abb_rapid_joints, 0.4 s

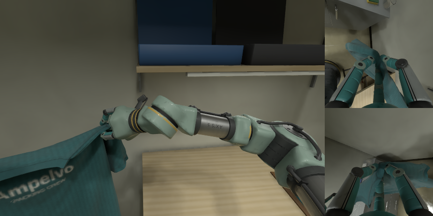R joints 99 22 -77 108 -145 62 35, 578 102 385, 65 68 -34, -20 -28 -94, 0, tips 0 -8 147, 5 4 147, -4 6 147. L joints 152 78 -104 128 138 -135 -55, 385 444 385, 59 28 -76, 62 44 65, 0, tips 0 10 148, 4 -5 148, -5 -3 148. Torso joints 309. Base. Head -8 18. Camera 118 -11 588, 94 -13 -31, -14 -99 0
T_ROB_R: MoveAbsJ [99.3,22.4,-76.6,108.1,-145.0,61.6,35.5], vmax, fine, tool0;
T_ROB_R: g_MoveTo 0.0;
T_ROB_R: Set_thumb [0.0,-7.7,147.2];
T_ROB_R: Set_index [4.8,4.3,147.2];
T_ROB_R: Set_middle [-4.5,5.9,147.1];
T_ROB_L: MoveAbsJ [151.8,77.9,-104.5,127.8,138.5,-134.8,-54.9], vmax, fine, tool0;
T_ROB_L: g_MoveTo 0.0;
T_ROB_L: Set_thumb [0.0,10.3,147.7];
T_ROB_L: Set_index [4.2,-4.6,147.9];
T_ROB_L: Set_middle [-5.1,-3.1,147.9];
Set_torso [309.2];
Set_base [0.0,0.0,0.0];
Set_head [-8.1,18.0];

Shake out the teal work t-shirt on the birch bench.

T_ROB_R: MoveAbsJ [98.3,22.4,-78.3,106.9,-144.0,59.1,33.3], vmax, fine, tool0;
T_ROB_R: g_MoveTo 52.1;
T_ROB_R: Set_thumb [0.0,26.6,121.0];
T_ROB_R: Set_index [-33.5,-19.3,106.1];
T_ROB_R: Set_middle [31.9,-18.6,106.4];
T_ROB_L: MoveAbsJ [151.6,77.6,-106.8,130.0,139.5,-135.3,-49.1], vmax, fine, tool0;
T_ROB_L: g_MoveTo 53.0;
T_ROB_L: Set_thumb [0.0,-25.2,121.2];
T_ROB_L: Set_index [-34.4,19.5,104.6];
T_ROB_L: Set_middle [34.0,19.6,105.3];
